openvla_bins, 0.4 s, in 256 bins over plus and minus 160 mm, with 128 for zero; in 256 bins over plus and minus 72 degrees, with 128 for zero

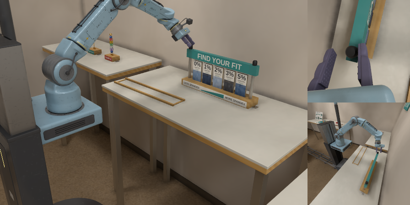R 185 -300 1611, 64 77 0, -45 38 -81, 39. Base. Camera 616, 0 -91 -41

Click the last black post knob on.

112 118 111 128 128 128 254 128 128 128
